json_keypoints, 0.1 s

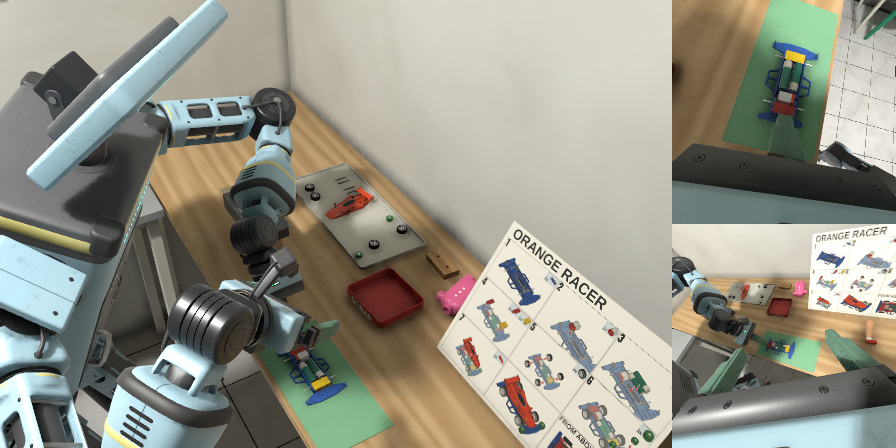R 435 -228 371, 35 71 -61, 85 -51 -10, 110. L 389 30 40, 31 -49 -81, -84 -55 1, 0. Base. Camera 517 -883 1039, -3 78 -62, 100 2 -2
{"right": {"points": [392.2, -312.8, 444.3, 379.3, -194.6, 377.4, 490.3, -261.1, 364.6]}, "left": {"points": [350.9, 88.6, 137.2, 380.1, 24.1, 39.8, 396.9, 35.1, 39.7]}, "base": [0.0, 0.0, 0.000]}

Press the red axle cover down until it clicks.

{"right": {"points": [392.3, -312.9, 444.2, 379.3, -194.7, 377.3, 490.3, -261.2, 364.6]}, "left": {"points": [350.9, 88.3, 137.2, 379.8, 23.7, 39.8, 396.9, 34.9, 39.6]}, "base": [0.0, 0.1, 0.000]}
